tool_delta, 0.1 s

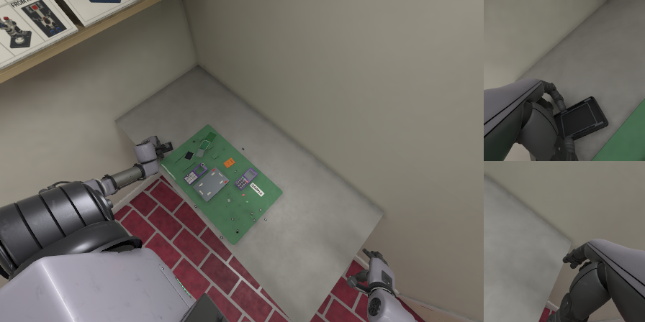R 415 758 -90, 0 100 0, 70 0 71, 96, tips 15 -12 123, 26 105 124, 5 106 125, -16 106 122, -40 102 103. L -422 887 427, 5 100 3, 51 0 -86, 27, tips 15 -18 109, 24 -75 110, 5 -44 71, -11 -40 62, -27 -37 57. Base. Head 45 68. Camera 889, 0 92 38, 100 0 0

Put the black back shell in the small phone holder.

R500500500t500500500i500500500m500500500r500500500 L503503484500500501485t501491498i499509497m500500497r500500497l500500498 B500500500
